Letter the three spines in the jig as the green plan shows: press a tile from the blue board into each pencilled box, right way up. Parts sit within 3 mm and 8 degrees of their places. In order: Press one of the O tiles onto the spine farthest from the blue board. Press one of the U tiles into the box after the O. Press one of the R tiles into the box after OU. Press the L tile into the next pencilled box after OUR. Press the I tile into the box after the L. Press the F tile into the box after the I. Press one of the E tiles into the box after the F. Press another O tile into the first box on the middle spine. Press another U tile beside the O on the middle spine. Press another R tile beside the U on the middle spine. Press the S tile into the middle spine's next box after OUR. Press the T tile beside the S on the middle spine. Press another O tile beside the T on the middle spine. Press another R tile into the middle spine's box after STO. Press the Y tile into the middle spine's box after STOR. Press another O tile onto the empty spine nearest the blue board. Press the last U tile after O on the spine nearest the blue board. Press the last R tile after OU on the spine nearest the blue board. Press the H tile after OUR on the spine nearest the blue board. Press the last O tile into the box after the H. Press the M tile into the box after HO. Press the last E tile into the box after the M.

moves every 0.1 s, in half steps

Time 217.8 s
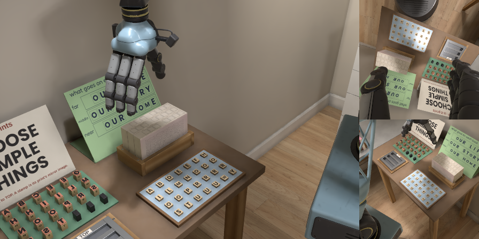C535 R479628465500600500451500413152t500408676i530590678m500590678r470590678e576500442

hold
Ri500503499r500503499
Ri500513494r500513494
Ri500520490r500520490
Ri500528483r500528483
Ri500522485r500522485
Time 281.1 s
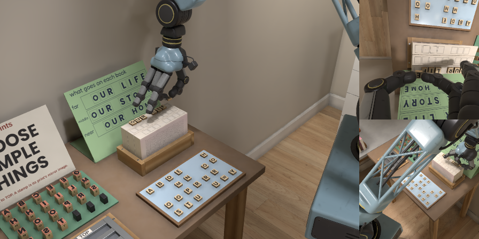C535 R493673527490599490429486431010t500482658i530605671m500515660r470607671e576528492

R495508505
R498504502
hold
R500502500
hold
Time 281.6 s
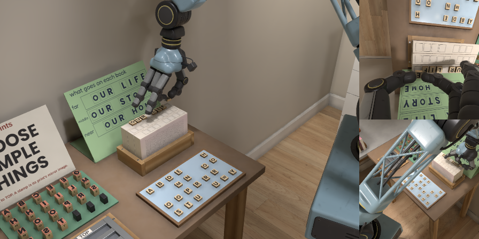C535 R493674528490599490429486431010t500482658i530605671m500515660r470607671e575529492

hold
hold
R500512498
R499524496
R498526498
R500518500
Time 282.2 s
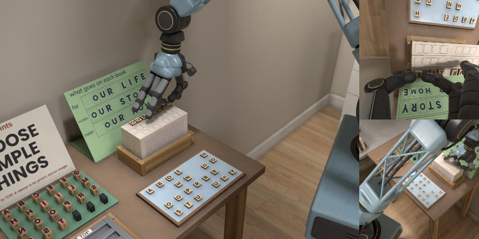C535 R492679527490599490429486431010t500482658i530605671m500515660r470607671e574531494

R502510500
R500508500
hold
Rt500502500r500505496
Rt500501500m500499500r500502499
Rt500499500m500500501r500501500
Rm500501500
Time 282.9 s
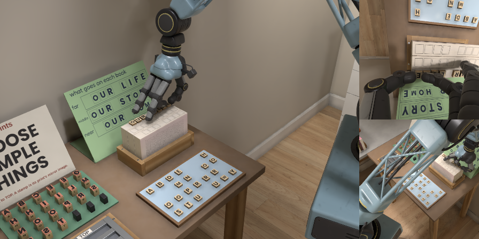C535 R492680527490599490429486431010t500481657i530605671m500515659r470608671e573532494

Rt500498500
Rm500502501
R500502500t500498500m500503501
R500494500m500503502
R502488502
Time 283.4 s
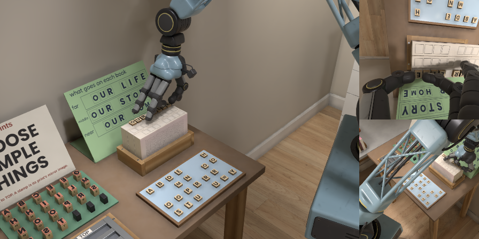C535 R492679527490599490429486431015t500479657i530605671m500517659r470607671e573532494

R510492510i500504497m500502501r500505497
R517500518i500512492r500508494
R512510513i500514491
R504514503t500500501i500513491r500509493
R500510500i500508494r500511491
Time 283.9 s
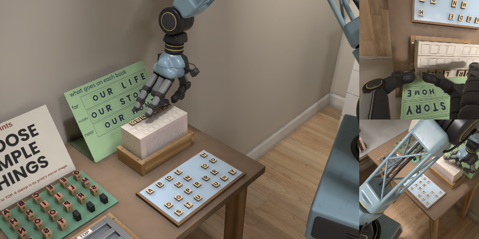C535 R494680529490599490429486431015t500479657i530621660m500518658r470616664e575532495

Rm500501502
R502506500
Ri500502498m500501503
R502504500
R502492500m500501504
R503478496i500503497m500502504
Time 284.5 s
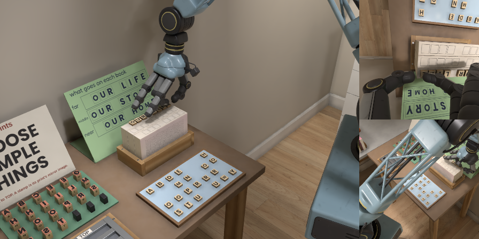C535 R495680530490599490429486431016t500479658i530622660m500518659r470623658e575532495

R516466481m500501501
R532464462502500498500m500500499r500501499
R551478439i500504496m500500498
R565496423501500496500r500501499
R570506418501500496500
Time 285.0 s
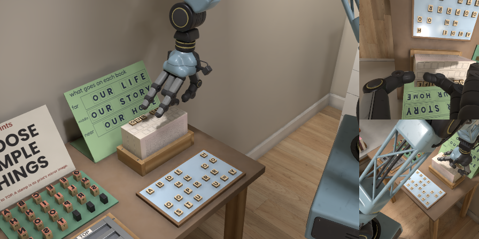C535 R505673517491599492429488431017t500479658i530622660m500519660r470624657e581521485

R570514418i500503497
R565532423501500496500
R559554430503500496500
R549572439503500496500
R542580445501500496500i500503497
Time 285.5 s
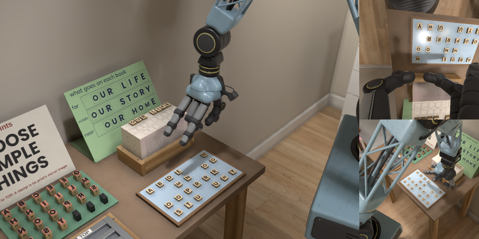C535 R522685497493600494429491430017t500479658i530621661m500519660r470624657e580516478

R533578458501500496500
R524568470
R514550480502500498500i500503497
R508536491502500498500
R503524496i500503497
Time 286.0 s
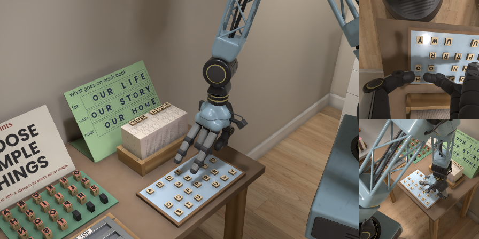C535 R528701490495600495428493430017t500479658i530619662m500519660r470624657e567523481

R500514500i500503497
R500506500i500503497
R500504498i500503497
hold
Ri500505496
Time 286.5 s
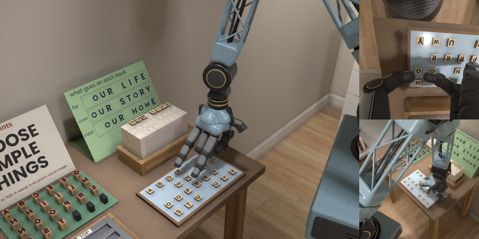C535 R528704490495600495428493430017t500479658i530616665m500519660r470624657e565525481

Ri500506495
Ri500505496
R500502500i500505496
R500512500i500505496
R498524502i500505496
